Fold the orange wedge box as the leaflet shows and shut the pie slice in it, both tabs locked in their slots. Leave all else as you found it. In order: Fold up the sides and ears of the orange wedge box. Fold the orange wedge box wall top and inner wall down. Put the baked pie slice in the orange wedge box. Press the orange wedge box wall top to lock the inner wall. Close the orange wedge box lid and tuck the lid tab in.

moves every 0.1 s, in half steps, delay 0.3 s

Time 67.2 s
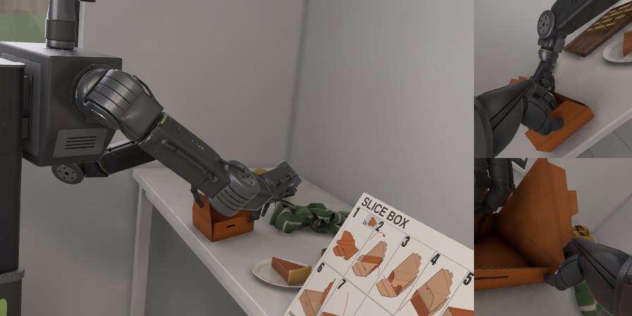C513 R520641679480597514481482597016t513528604i517558605m503556605r489553602l477555592e502594585 L489625662522597497408520465021t513478604i517445605m504445605r489444602l477442592e393615685

L435492473507500478500t501487497i500506499m500503499e432516499
L429506473507500480500t501487496i500506498m500504499
L429518471507500482500t499506502i500497501m500499501
L433526471507500486500t499510503
L439534471505500488500
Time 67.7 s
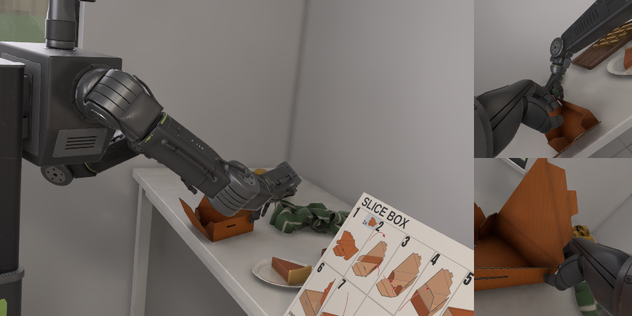C513 R520641679480597514481482597016t513528604i517558605m503556604r489553602l477555592e502594585 L482618659537593502413535467010t513470603i517448604m504446604r489444602l477443592e385618684

L447542474502500492500
L459552480502500494500
L470562489e450500494
L490558498t500502500i500499500m500499500l500499500
L510546508500500502500
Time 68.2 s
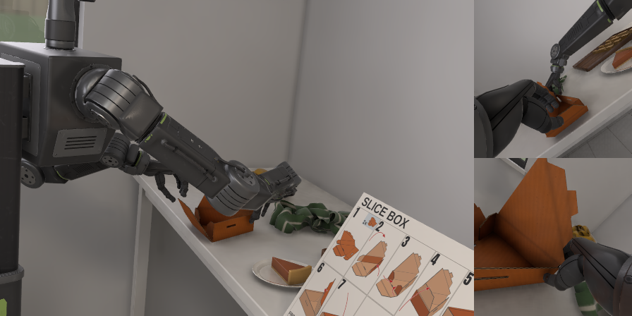C513 R520641679480597514481482597016t513528604i517557605m503556604r489553602l477555592e502594585 L468624653547588506417546468017t513475605i517445605m504446605r489444602l477443592e366621681

L527524515498500506500t500503500i500498500m500498500r500498500l500498500
L541506520496500508500t500502500m500498500
L545490522495500512500t500503500i500497500m500497500r500497500l500497500
L545480522493500516500m500497500
L543472520493500518500t500503500i500497500m500497500r500497500l500497500
